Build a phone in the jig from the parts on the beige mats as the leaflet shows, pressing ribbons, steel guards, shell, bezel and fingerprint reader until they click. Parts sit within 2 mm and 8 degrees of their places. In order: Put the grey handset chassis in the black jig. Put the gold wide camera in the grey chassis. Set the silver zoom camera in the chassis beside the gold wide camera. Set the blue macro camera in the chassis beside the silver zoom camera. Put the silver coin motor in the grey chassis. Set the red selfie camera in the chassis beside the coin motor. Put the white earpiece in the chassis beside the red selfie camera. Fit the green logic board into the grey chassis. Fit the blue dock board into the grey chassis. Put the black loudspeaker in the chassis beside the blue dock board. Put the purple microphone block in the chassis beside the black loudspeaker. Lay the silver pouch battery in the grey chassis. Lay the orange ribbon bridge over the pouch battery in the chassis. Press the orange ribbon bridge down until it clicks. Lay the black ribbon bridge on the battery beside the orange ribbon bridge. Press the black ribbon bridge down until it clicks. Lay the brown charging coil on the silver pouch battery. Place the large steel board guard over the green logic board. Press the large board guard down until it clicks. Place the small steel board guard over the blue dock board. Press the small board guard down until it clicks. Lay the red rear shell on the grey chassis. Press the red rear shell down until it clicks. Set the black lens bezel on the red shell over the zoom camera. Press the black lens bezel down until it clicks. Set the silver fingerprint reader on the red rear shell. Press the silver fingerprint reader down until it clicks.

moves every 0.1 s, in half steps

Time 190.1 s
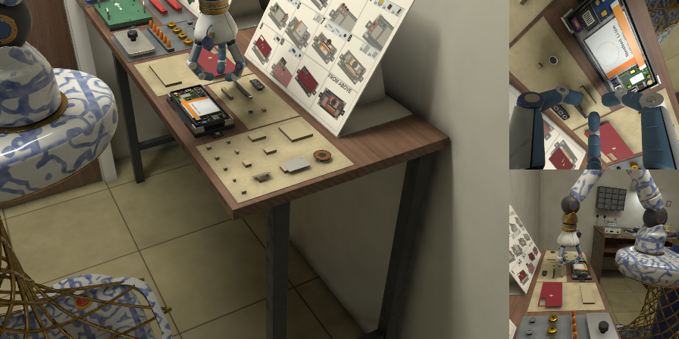C536 R479642529501600497420503560029t500474633i518510633m482510633e439517499

R559518536503494499500t500505500i497498500e538536523
R545526528504496500500t500504500e533534520
R529530519504496500500t500504500i498499500
R516526509503496499500t500504500
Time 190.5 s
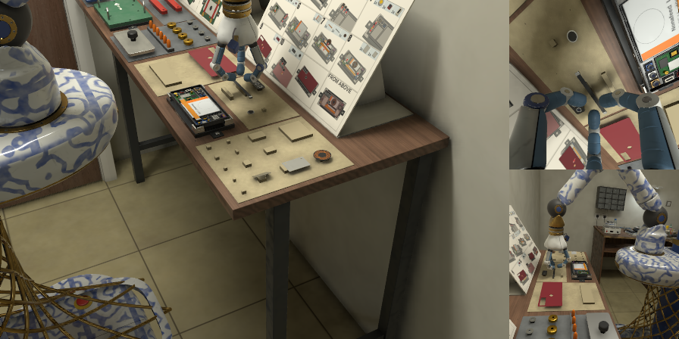C536 R491647537500600499417501556020t500480633i514508633m485508633e447525503

R506520502503496499500t500500499i498499499m502499499
R500512500t500502498i496498497m505497497
R499504497500500500500t500501500i499500500m501500500
Rt500503500i498499499m502499499
